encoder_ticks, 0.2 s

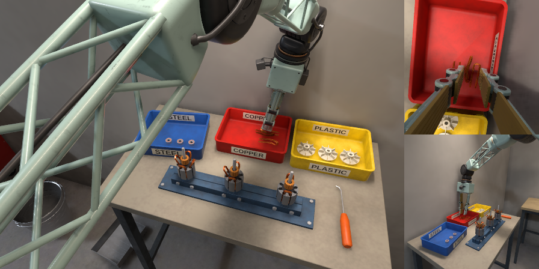R joints 32 66 55 9 61 -109, 925 -505 68, 4 13 -99, 95 -30 0, 33. Torso joints 210. Base. Camera 212 -343 701, 72 6 -69, 3 -100 -6
2412,2801,2675,2148,2742,807,33,210,0,0,2048

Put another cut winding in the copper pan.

2412,2797,2675,2148,2745,808,33,210,0,0,2048
